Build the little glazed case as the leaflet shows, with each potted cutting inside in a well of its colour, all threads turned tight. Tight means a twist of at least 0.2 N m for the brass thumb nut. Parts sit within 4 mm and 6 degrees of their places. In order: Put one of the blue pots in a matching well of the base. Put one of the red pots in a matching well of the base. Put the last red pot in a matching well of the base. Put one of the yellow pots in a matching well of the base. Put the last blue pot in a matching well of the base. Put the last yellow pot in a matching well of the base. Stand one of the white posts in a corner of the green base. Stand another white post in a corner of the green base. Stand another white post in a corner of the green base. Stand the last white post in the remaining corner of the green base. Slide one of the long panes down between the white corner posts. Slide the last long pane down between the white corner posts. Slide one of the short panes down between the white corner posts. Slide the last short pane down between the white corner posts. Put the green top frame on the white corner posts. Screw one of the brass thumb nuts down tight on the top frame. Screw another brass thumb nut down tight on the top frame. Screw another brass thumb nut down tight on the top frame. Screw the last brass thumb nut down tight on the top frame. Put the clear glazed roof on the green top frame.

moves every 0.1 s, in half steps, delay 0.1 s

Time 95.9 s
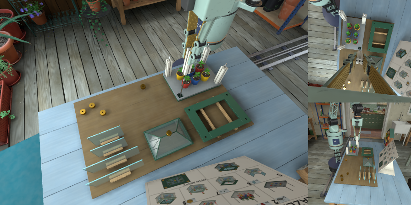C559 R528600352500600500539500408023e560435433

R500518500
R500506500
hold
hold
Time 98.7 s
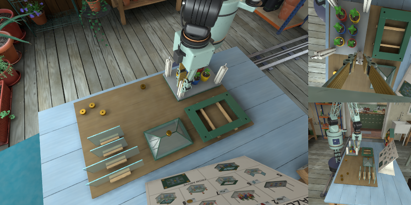C559 R528641352500600500539500408023e550455408

R500500500
hold
hold
hold
R500500500500500500516
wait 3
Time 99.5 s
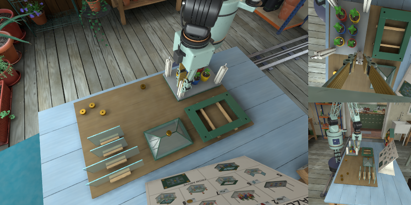C559 R528641352500600500539500408032e550455408

hold
hold
R500492500
R500468500
R500438500
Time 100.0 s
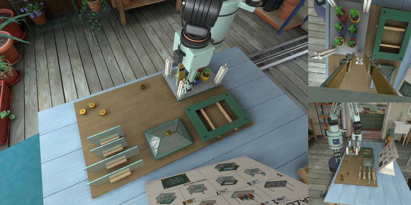C559 R528640352500600500539500408039e550453409

R498408498
R490400486
R475414468
R457444440
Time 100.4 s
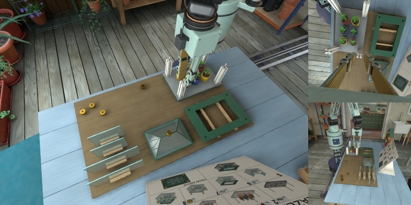C559 R527622350499600499539499408039e554445420

R437474413
R424494396500498500478
R416504385
R416504385
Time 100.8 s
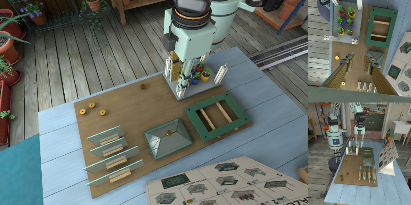C559 R514616332500600501539500408039e546454410

R416504385
R416506385
R416506385
R415506387
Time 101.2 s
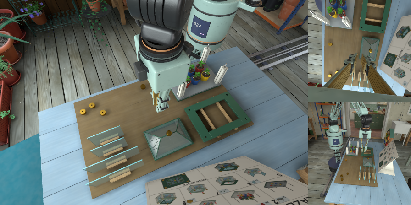C559 R497616309501600502540501408017e537471396

R417504387
R422506392
R429506403
R435508412
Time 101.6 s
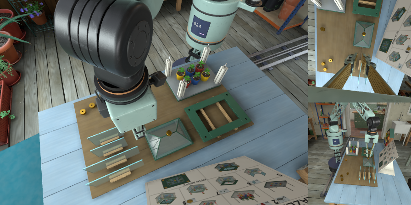C559 R481616286501600502540501408017e527494383

R442508422
R451516431
R455520440
R462528447
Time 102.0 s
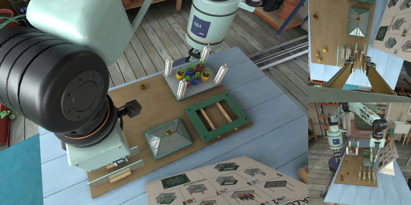C559 R470617271501600501540501408017e521517373

R472548461
R484560477
R492558489
R497542495
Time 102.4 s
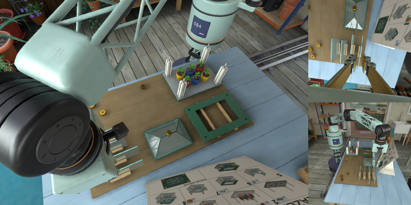C559 R465626264500600500540500408017e518533369

R498520498
R500506500
hold
hold
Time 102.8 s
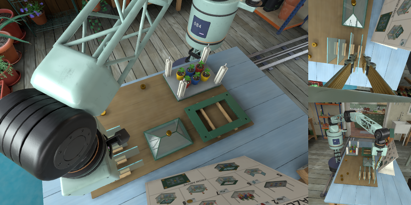C559 R464631264500600500540500408017e518532369

R500522498
R500544498
R500556498
R500548500
